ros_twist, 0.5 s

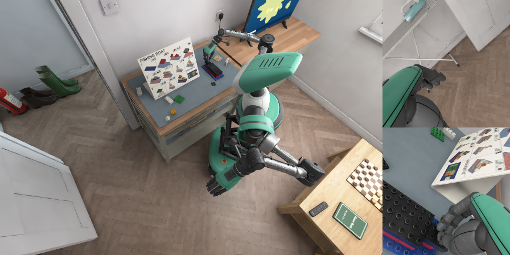R 395 -478 80, 0 -1 -100, 69 72 0, 0, tips 16 42 123, 23 55 125, 6 54 125, -10 40 65, -21 39 58. L 245 500 265, 0 1 -100, -77 -64 0, 96, tips 15 12 123, 21 -106 124, 4 -106 125, -13 -107 122, -28 -104 102. Base. Camera 379 674 1054, 4 -46 -88, -98 -17 4

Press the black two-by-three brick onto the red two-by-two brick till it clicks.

right_twist: {linear: {x: 0.002, y: 0.000, z: 0.036}, angular: {x: 0.00, y: 0.00, z: 0.00}}
right_gripper: {position: 0.003}
right_thumb: {thumb_x: -0.002, thumb_y: -0.013, thumb_z: 0.003}
right_index: {index_x: 0.002, index_y: 0.005, index_z: 0.000}
right_middle: {middle_x: 0.000, middle_y: 0.007, middle_z: 0.003}
right_ring: {ring_x: 0.000, ring_y: 0.000, ring_z: 0.005}
right_little: {little_x: -0.001, little_y: 0.000, little_z: 0.004}
left_twist: {linear: {x: 0.000, y: 0.000, z: 0.000}, angular: {x: 0.00, y: 0.00, z: 0.00}}
left_gripper: {position: 0.096}
left_thumb: {thumb_x: 0.000, thumb_y: 0.000, thumb_z: 0.000}
left_index: {index_x: 0.000, index_y: 0.000, index_z: 0.000}
left_middle: {middle_x: 0.000, middle_y: 0.000, middle_z: 0.000}
left_ring: {ring_x: 0.000, ring_y: 0.000, ring_z: 0.000}
left_little: {little_x: 0.000, little_y: 0.000, little_z: 0.000}
cmd_vel: {linear: {x: 0.000, y: 0.000}, angular: {z: 0.000}}
